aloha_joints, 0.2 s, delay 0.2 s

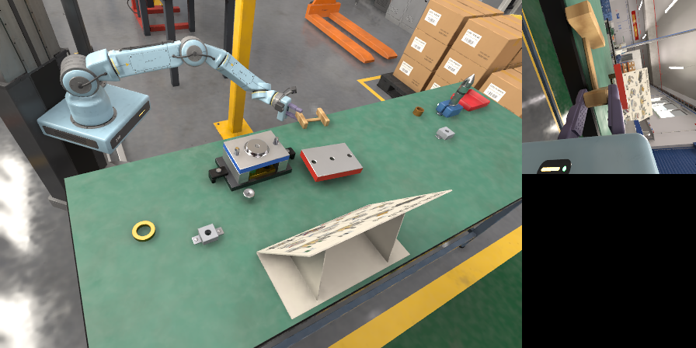R joints -37 75 -19 54 -120 58 -145, 837 264 32, 94 -34 0, 0 -2 100, 29. Torso joints 428. Camera 855 -786 765, -8 66 -74, 96 26 13
[-0.640, 1.302, -0.336, 0.944, -2.089, 1.009, -2.523, 0.40, 0.428]

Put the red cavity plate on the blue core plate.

[-0.639, 1.310, -0.334, 0.935, -2.084, 1.007, -2.528, 0.25, 0.428]
